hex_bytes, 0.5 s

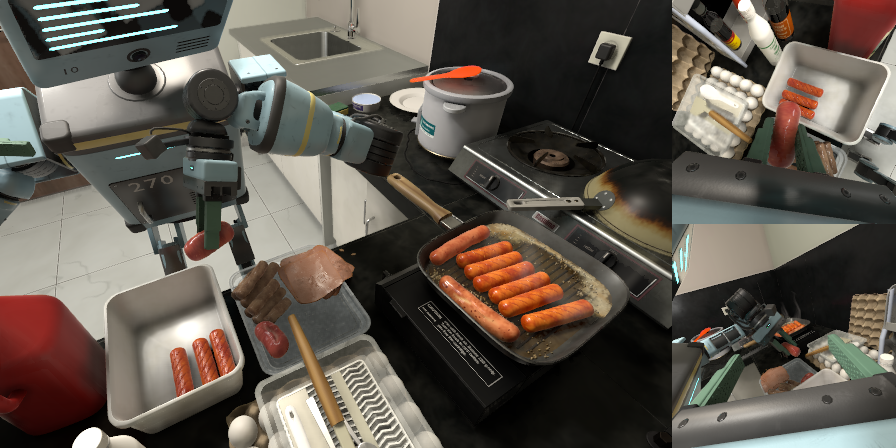R -440 243 380, 100 7 3, 2 4 -100, 110. L -205 376 397, -10 85 -51, -60 36 71, 27. Camera 640, -1 66 75, 100 2 0

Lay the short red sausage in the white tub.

800800800800800800000A0CB46C4E6367B4838C30
